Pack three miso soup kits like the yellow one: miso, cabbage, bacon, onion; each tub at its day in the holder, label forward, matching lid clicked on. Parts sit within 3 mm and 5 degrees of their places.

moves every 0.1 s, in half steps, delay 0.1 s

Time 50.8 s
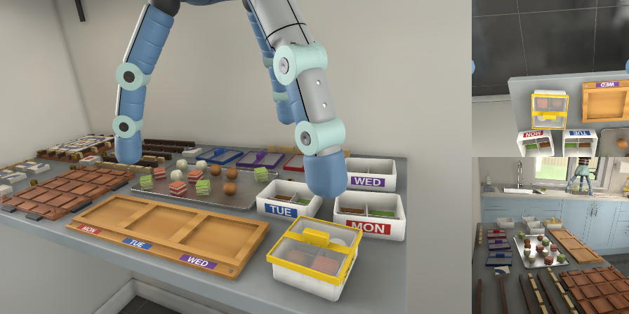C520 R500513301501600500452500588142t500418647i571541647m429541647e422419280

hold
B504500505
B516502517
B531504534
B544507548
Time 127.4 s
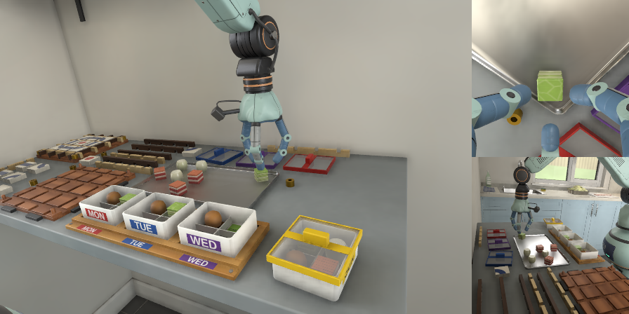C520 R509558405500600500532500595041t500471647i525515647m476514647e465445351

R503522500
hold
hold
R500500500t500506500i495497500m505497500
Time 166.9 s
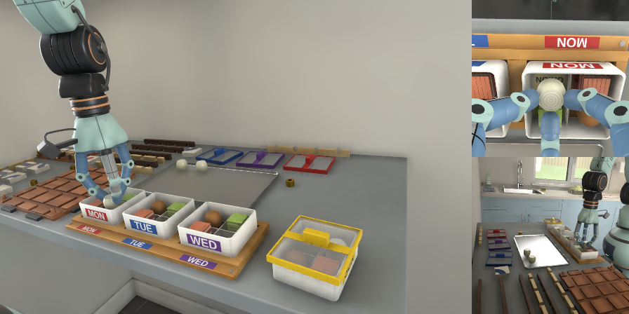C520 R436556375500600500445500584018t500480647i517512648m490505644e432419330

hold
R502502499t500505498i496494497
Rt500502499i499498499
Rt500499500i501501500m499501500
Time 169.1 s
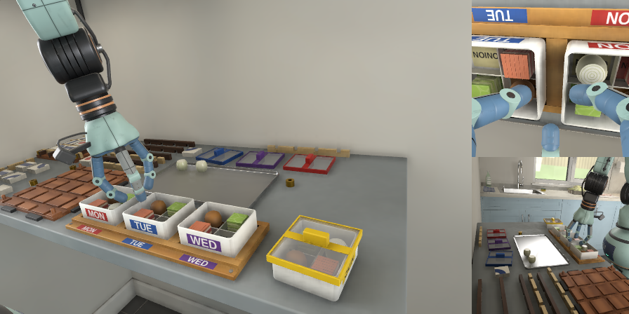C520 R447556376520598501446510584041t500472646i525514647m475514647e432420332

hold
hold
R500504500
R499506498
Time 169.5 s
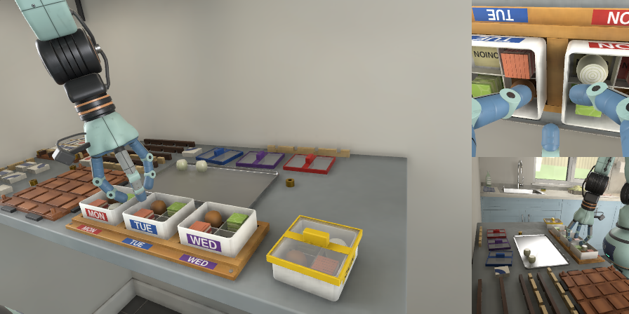C520 R447556376521598501447510584041t500472646i525514647m475514647e432420332

R499506498
hold
R497502500
R496500498
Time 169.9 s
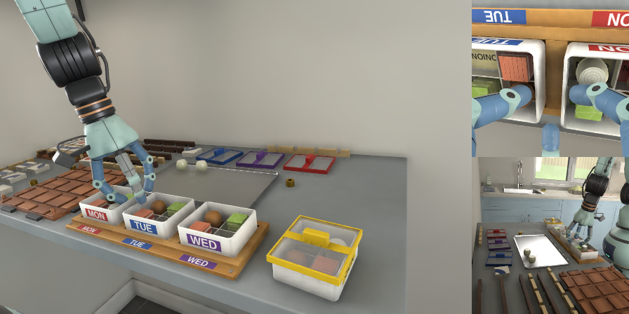C520 R447558375521598501447510584041t500472646i525514647m475514647e432420333

R496500498
R496500498
R496500498
R497498500
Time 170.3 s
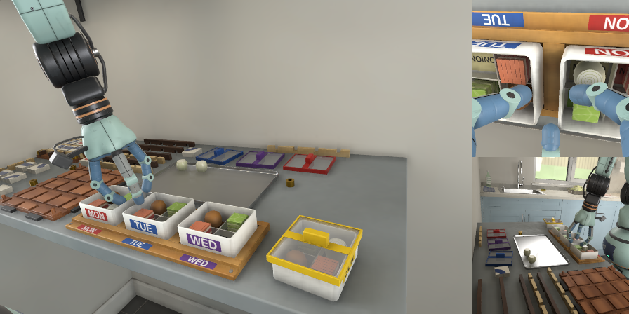C520 R446558375521598501447510584041t500472646i525514647m475514647e431420333

R500494500
R498488501500500503500
R487490503498500514500
R475492507499500524500
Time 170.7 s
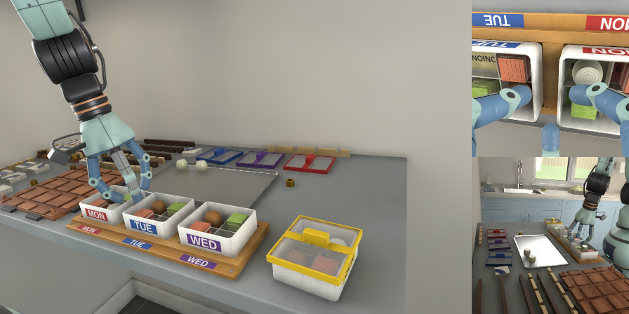C520 R445556375519598501446510584041t500472646i525514647m475514647e431420331

R469496510499500527500
R471500508499500524500
R482502507500500516500
hold
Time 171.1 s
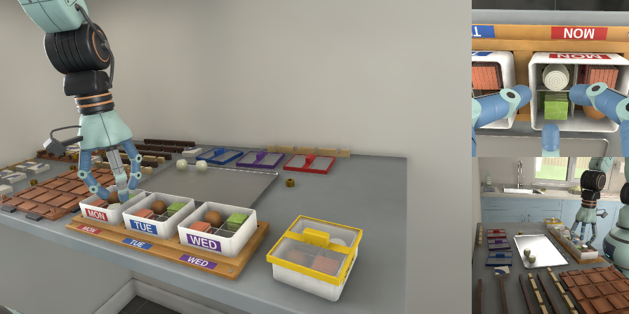C520 R438555377501600500445501584041t500472646i525514647m475515647e432419331

hold
hold
R511490517
R525482537
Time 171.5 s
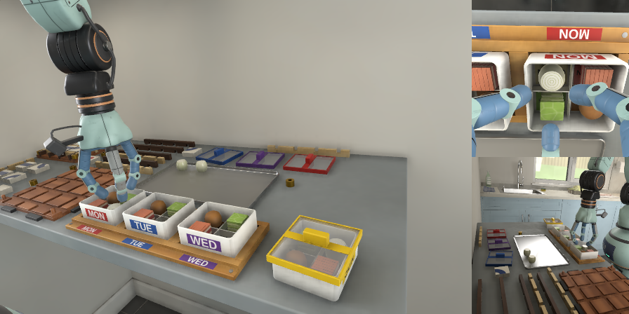C520 R438555377500600500445500584041t500472646i525514647m475514647e433420331

R542488564
R555498587
R562506599
R565508599
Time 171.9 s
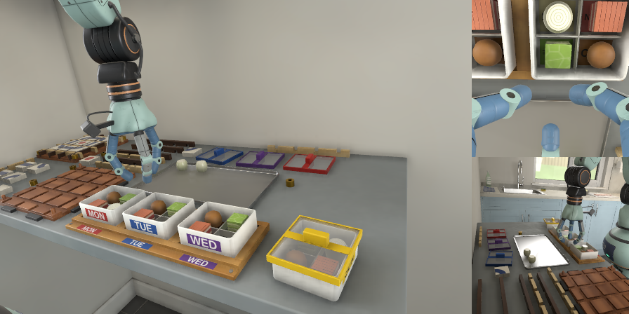C520 R448553393500600500445500584041t500472646i525514647m475514647e436423337

R564508598
R565508599
R562510596
R560512593
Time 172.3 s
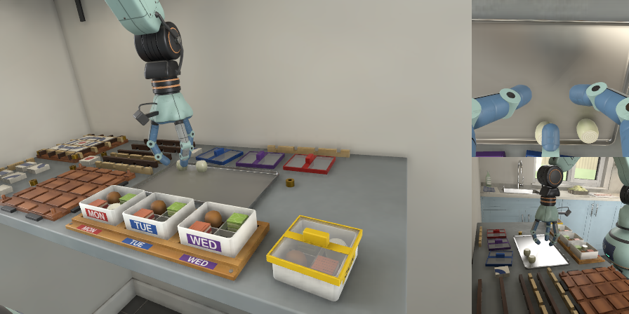C520 R462555414499600499445500584041t500472646i525514647m475514647e443433351

R545514572
R531514547
R514508524
hold
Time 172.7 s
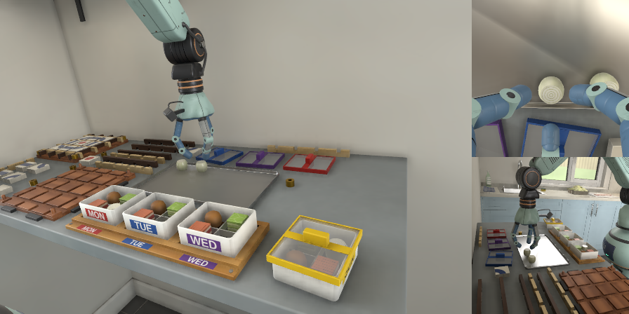C520 R471557428500600499445500584041t500472646i525514647m475515647e448445361

hold
hold
R501512504
R502524509
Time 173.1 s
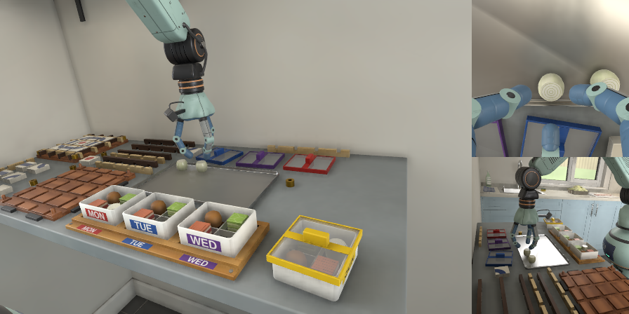C520 R471558429500600500445500584041t500472646i525514647m475515647e448445362

R502526506
R501520502
hold
hold
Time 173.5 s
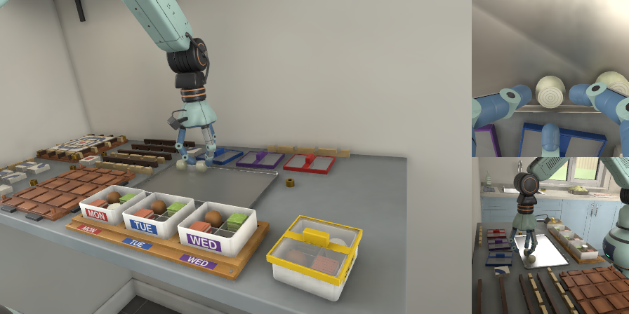C520 R471563430500600500445500584041t500472646i525514647m475515647e449448364

R500500500
Rt500511500i490494500m511493500
Rt500512500
Rt500512500i489494500m511493499
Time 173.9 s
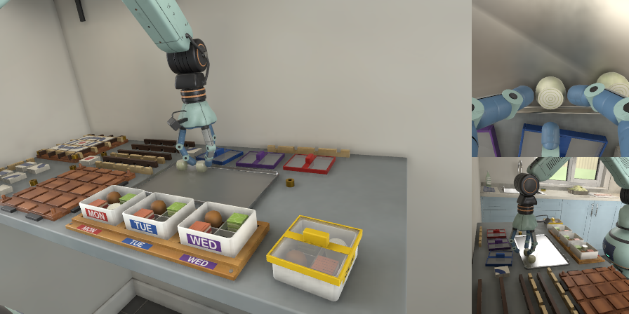C520 R471563430500600500445500584031t500477647i521512647m480512647e449448364

Rt500501499i497498498m503498498
Rt500501498i495496496m502499497
Ri496495496
Rt500508497i493493497m505497498
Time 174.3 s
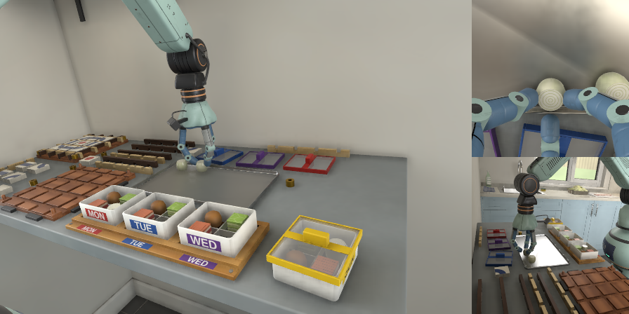C520 R471563430500600500445500584022t500479647i517511646m487507645e449448364

Rt500509498
hold
hold
hold
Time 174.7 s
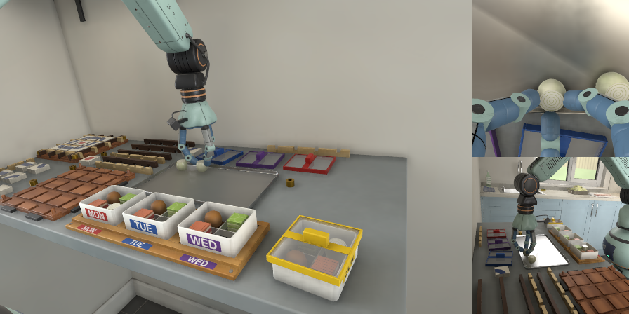C520 R471563430500600500445500584017t500481647i517512647m491505644e449448364

R498480488i494491497
R496462473
R492460439
R490466408
